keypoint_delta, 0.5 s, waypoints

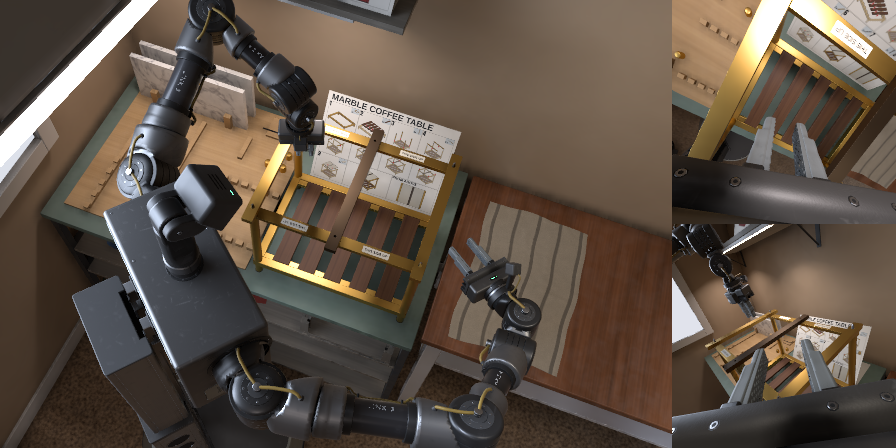R 358 1324 688, -48 14 86, 87 1 49, 40. L -4 1418 1011, 9 99 13, 100 -8 -5, 22. Base. Camera 1849, 5 87 49, 100 -5 0

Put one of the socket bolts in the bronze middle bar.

R500500500 L390531556494503488497502463 B500500500
